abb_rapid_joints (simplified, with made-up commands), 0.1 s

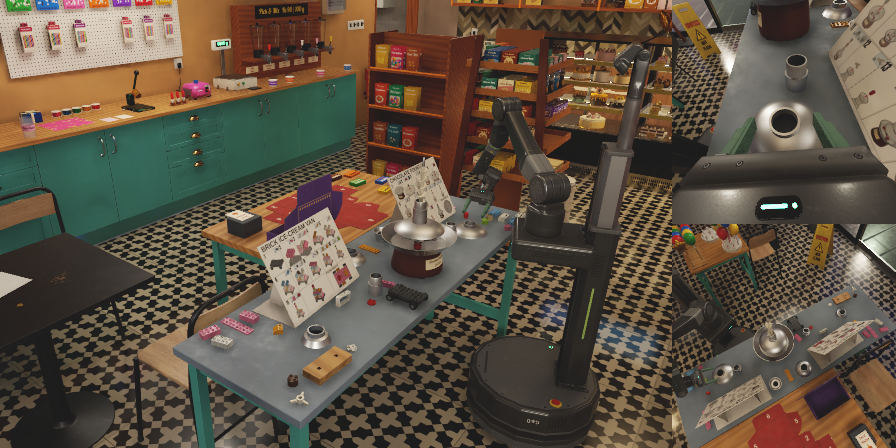R joints 58 64 82 42 79 27, 344 -271 86, 29 77 -57, 94 -35 0, 82. Torso joints 531. Base. Camera 262 2199 1093, 26 -87 -41, -96 -29 0
MoveAbsJ [57.8,64.0,81.6,41.6,78.9,27.2], v10, fine, tool0;
g_MoveTo 81.5;
Set_torso [531.1];
Set_base [0.0,0.0,0.0];

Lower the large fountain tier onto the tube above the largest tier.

MoveAbsJ [56.3,66.0,82.5,42.8,76.0,25.4], v150, fine, tool0;
Set_base [0.0,0.1,0.0];
